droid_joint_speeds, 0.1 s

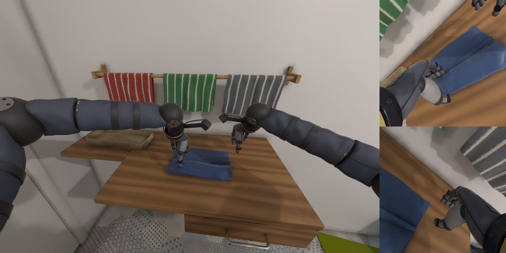R joints 92 34 -81 84 62 -76 51, 670 -153 859, 0 1 -100, 100 0 0, 46, tips 15 16 125, 21 77 125, 4 77 125, -13 78 122, -27 80 109. L joints 115 27 -110 96 -92 69 -114, 563 75 856, -21 1 -98, -98 5 21, 62, tips 15 -10 124, 21 -87 125, 4 -88 125, -12 -90 122, -27 -91 108. Torso joints 487. Base. Head 5 28. Camera 141 8 1227, 88 8 -47, 9 -100 0

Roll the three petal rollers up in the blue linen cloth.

[-0.02, -0.05, -0.01, 0.03, -0.04, -0.02, 0.08, 0.52, 0.000, 0.000, 0.000, 0.000, 0.000, 0.000, 0.000, 0.000, 0.000, 0.000, 0.000, 0.000, 0.000, 0.000, 0.000, -0.05, 0.02, -0.02, -0.12, -0.16, -0.12, -0.06, 0.49, 0.000, -0.029, 0.000, 0.000, -0.043, 0.000, 0.000, 0.021, 0.000, 0.000, 0.040, 0.001, 0.000, 0.000, 0.000, 0.000, 0.000, 0.000, 0.00, 0.00, 0.00]
